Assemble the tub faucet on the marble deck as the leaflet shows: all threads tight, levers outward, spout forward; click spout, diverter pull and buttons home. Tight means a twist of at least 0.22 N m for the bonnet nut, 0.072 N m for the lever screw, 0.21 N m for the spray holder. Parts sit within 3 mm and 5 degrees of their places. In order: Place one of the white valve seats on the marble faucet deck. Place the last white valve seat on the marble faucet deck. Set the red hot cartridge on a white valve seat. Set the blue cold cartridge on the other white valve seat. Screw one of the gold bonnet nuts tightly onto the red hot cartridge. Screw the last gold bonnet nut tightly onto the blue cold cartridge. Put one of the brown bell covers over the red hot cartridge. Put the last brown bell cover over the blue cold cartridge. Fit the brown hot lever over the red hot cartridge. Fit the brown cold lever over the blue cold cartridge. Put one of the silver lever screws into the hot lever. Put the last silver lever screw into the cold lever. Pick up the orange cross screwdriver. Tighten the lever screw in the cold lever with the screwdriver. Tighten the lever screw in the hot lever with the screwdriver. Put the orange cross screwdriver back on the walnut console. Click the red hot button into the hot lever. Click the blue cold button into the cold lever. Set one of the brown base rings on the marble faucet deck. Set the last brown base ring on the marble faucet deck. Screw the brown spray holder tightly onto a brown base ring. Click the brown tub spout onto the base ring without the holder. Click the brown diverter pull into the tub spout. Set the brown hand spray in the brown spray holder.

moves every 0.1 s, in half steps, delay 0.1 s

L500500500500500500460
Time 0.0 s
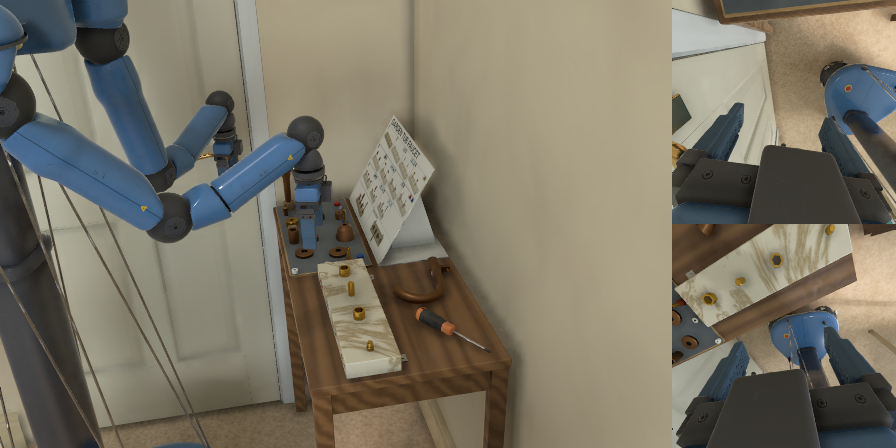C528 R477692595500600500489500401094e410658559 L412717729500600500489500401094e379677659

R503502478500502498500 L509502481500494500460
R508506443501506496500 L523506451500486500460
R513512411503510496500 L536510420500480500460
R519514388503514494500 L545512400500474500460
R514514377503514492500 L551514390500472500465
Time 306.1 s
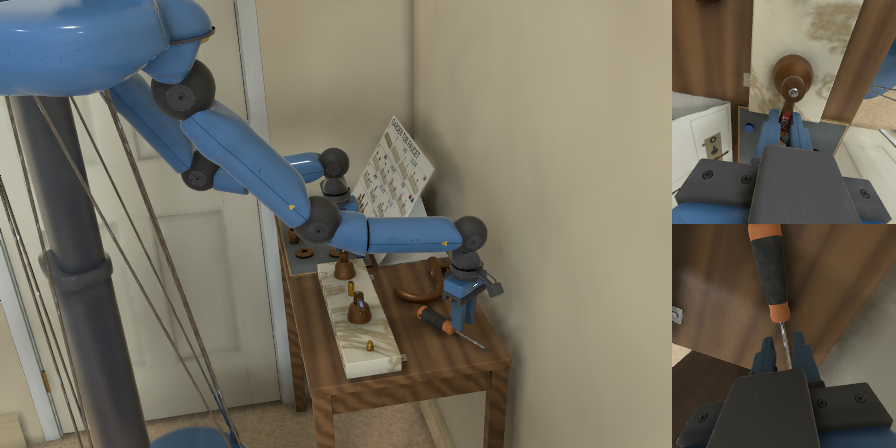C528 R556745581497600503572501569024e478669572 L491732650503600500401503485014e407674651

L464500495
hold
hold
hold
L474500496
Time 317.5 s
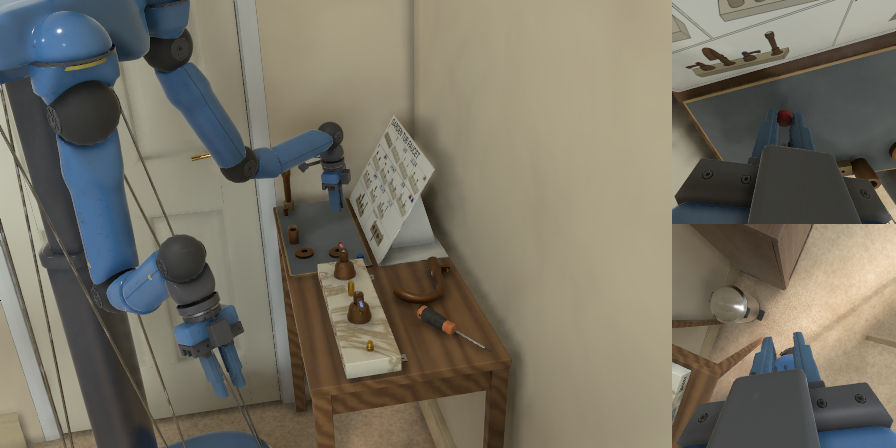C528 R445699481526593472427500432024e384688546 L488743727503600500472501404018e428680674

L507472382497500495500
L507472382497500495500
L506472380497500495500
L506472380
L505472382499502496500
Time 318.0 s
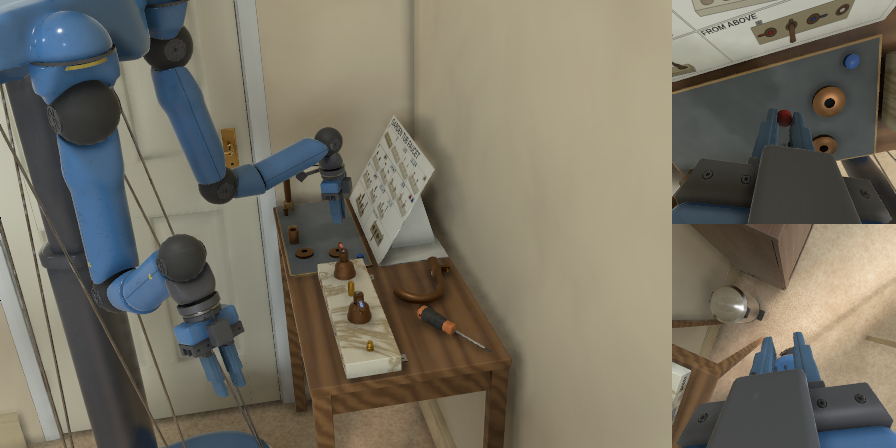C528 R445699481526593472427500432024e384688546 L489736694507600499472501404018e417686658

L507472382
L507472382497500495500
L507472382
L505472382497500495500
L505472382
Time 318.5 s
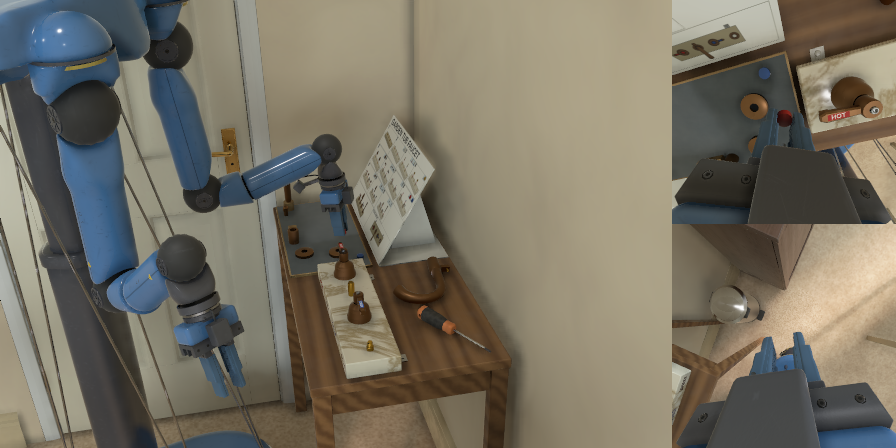C528 R445699481526593472427500432024e384688546 L491728662510599498472501404018e408688650

L506476388496500497500
L505490414496500497500
L502506444
L502508472
L501502492
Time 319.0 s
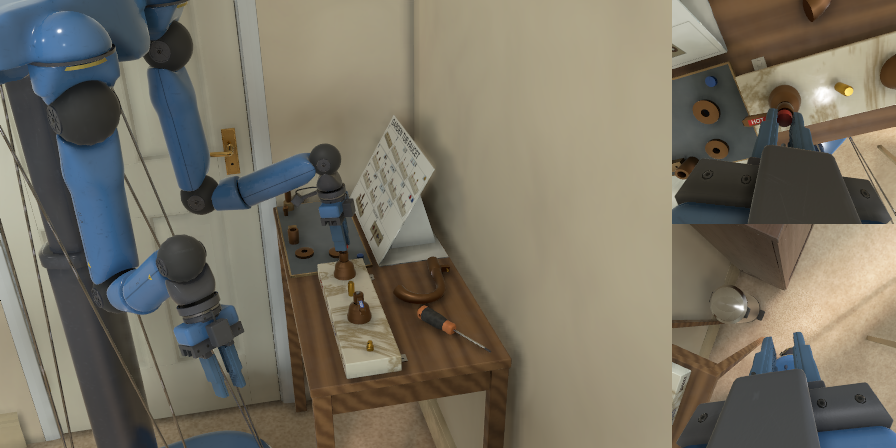C528 R445699481526593472427500432024e384688546 L491725639512599497472500404018e407688648

hold
L500500500500500498500
L500500500
hold
hold
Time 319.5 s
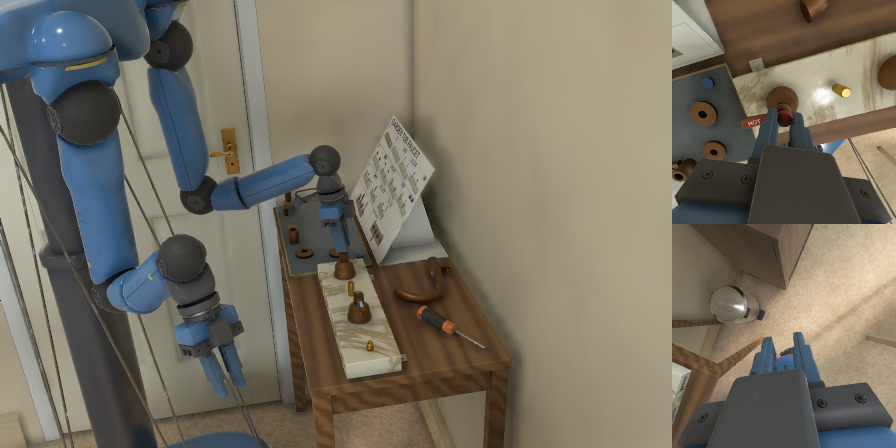C528 R445699481526593472427500432024e384688546 L492726639513599497472500404018e407688648

hold
hold
L500498502
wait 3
L493504503
L489508504
L492508503
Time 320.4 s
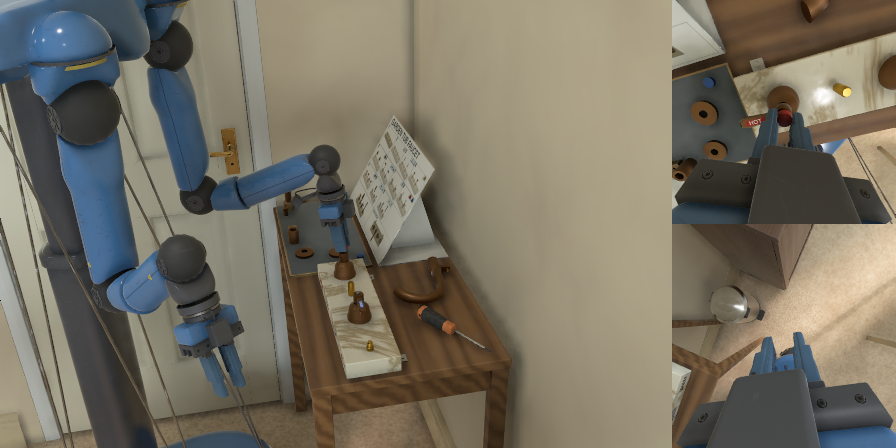C528 R445699481526593472427500432024e384688546 L491726639513599497472501404018e406688648

L498506502
hold
L502500498
L504500499
L504500499
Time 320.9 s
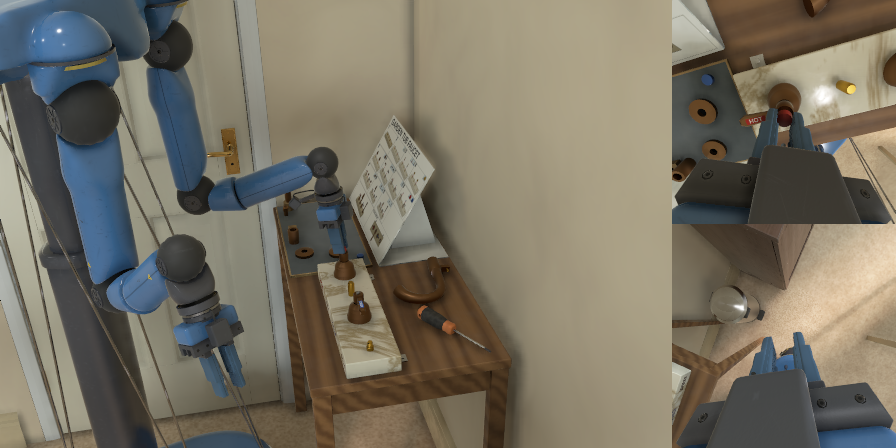C528 R444699481526593472427500432024e384688546 L490727640513599497472500404018e405688648

L502500498500500502500
L502498498501500504500
L502498500503500508500
L502500500502500510500
L500502500502500512500
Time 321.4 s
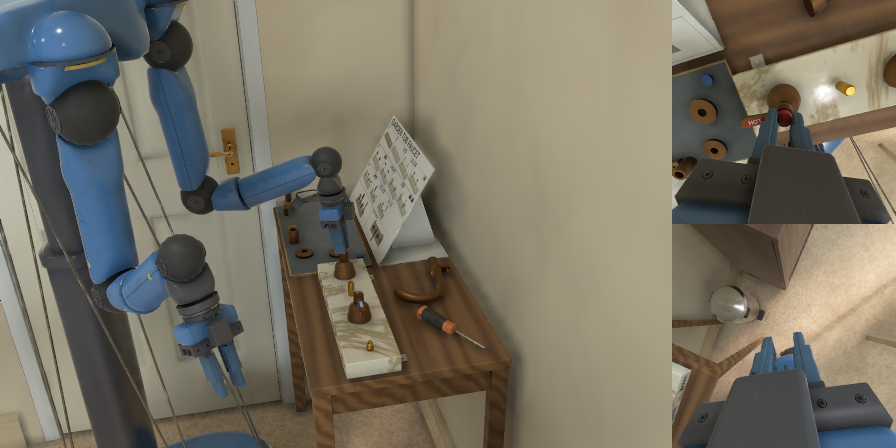C528 R444699481526593472427500432024e384688546 L491727639510599498472500404018e408688648

L500500500504500513500
L500500500503500508500
L500502500501500506500
hold
hold
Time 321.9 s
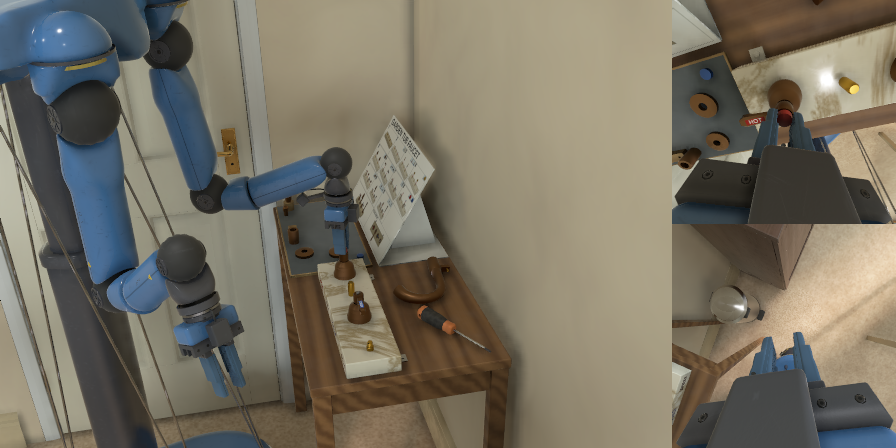C528 R445699481526593472427500432024e384688546 L491727639500600500472500404018e413687647

L500506500
L500512500
L500518500
L500522500
L500522500
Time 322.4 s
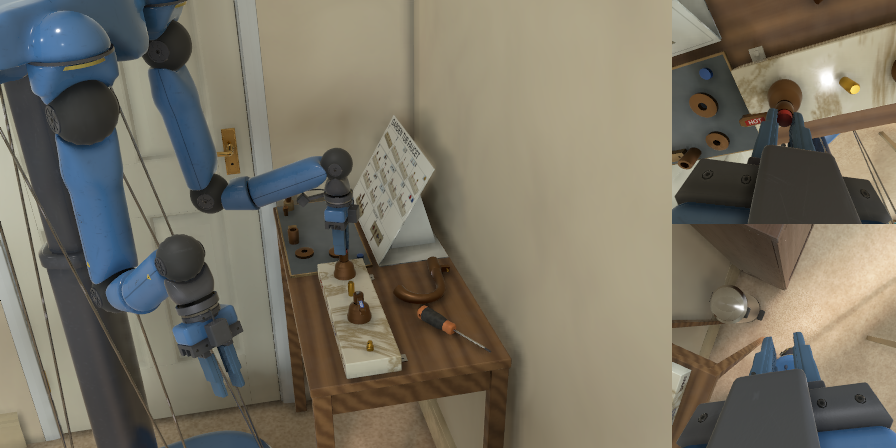C528 R444699481526593472427500432024e384688546 L491728639500600500472500404018e414687647

hold
hold
L500510500
L500500500
L500496500
